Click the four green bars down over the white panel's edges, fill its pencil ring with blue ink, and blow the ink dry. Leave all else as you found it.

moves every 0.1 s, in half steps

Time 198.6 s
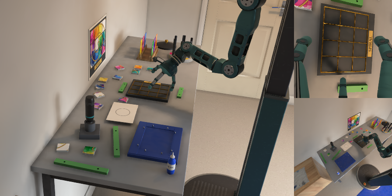C529 R533707681459588524556504582148t500416653i573542653m427542653e619662641

R502500499
Rt500498499i502501499m498501499
Rt500491495i508505495m492505495
Rt500483489i515509490m485509490
Rt500478485i519511487m481511487
Rt500484487i515509488m485509488
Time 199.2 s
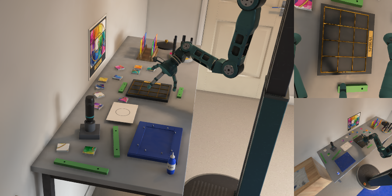C529 R533707681459588524556504582148t500396640i588551643m412551643e619662641

hold
Rt500498497
Ri502501499m498501499
Rt500502502i499500501m501500501
R501502484498496501500t500507507i494496504m506496504
R498504461496492502500t500508507i495497504m505497504
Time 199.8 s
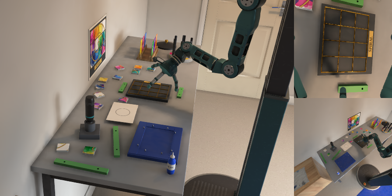C529 R533708680459588523555504583148t500394637i592553639m408553639e620662641

R494504436496486505500t500508505i489494507m511494507
R491504412494480505500t500502501i499500499m501500499
R490508397493478504500t500503502i499499500m501499500
R489508391492478502500i498499501m502499501
R488508389491478500500t500503503
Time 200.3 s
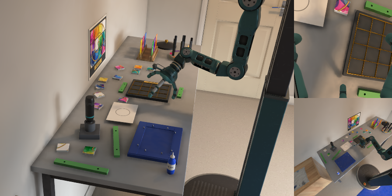C529 R529709656454588510540510591148t500402643i586550642m414550642e624663638

R486508388492478497500t500510504i484491508m516491508
R487508392492478493500t500526508i464479511m536479511
R486506395494480488500t500503501i496498502m504498502
R488504410494482485500t500510504i487492505m513492505
R490504429494486485500t500488497i518510495m482510495
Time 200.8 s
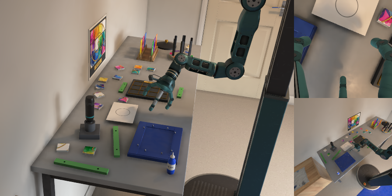C529 R526711627461592497523513596145t500415649i568539651m432539651e619662638

R495502455496492488500t500489496i516509494m484509494
hold
hold
R503500501i503502498m497502498
hold
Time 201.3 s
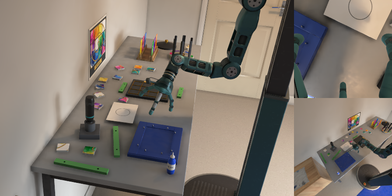C529 R525711621466594494521513597148t500404645i583548646m417548646e615662638

hold
B501500500
B508500503
B522500507
B537500512
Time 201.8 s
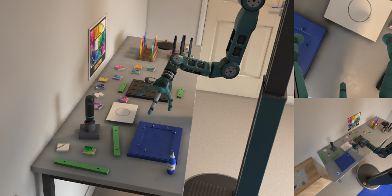C529 R522711621465594494520513597148t500404645i584548645m416548645e611662639

B549501516
B555501518
B556501517
B551501515
B542501513
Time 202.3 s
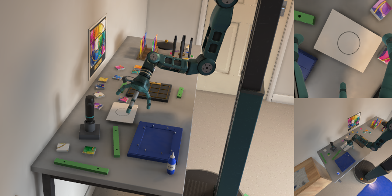C529 R495712622466594492514513598148t500404645i584548645m416548645e583662646

B529500509
B513500504
hold
hold
hold
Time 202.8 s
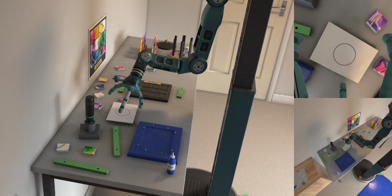C529 R488711622466594491512513598148t500404645i584548645m416548645e575662647

hold
hold
hold
hold
hold
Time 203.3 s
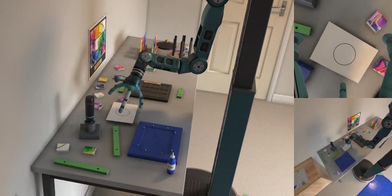C529 R488712622467594491512513598148t500404645i584548645m416548645e576662647

R504496503496512500500
R500496504491524500500
R498496505488534499500
R497494508485542497500
R500490509482550496500
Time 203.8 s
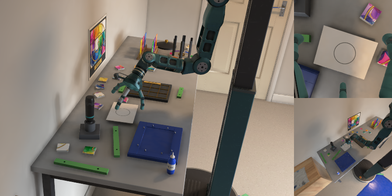C529 R488710623466593491536522591148t500404645i584548645m416548645e580662648

R501490511480554497500
R501490511480556497500
R500490509482554496500
R500492509482550496500
R499492507484546495500
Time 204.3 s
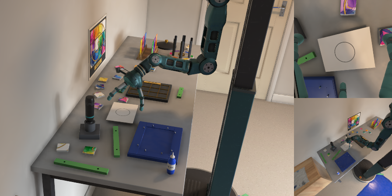C529 R488707626465593492575533557148t500404645i584548645m416548645e587662648

R498494505488538495500
R500494504492530497500
R501496502495516498500
R500500500497504499500
hold
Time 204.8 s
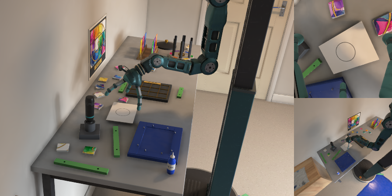C529 R488706627466594493587534536148t500404645i584548645m416548645e588662648

hold
R498516501503500485500
R497534499507500470500
R495548498508500462500
R494556501509500460500
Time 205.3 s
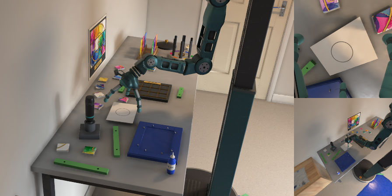C529 R488711627480598496591520537148t500404645i584548645m416548645e578662647

R496552500507500470500
R498542501504500482500
R501530502
R501520502
R502512499500500500500
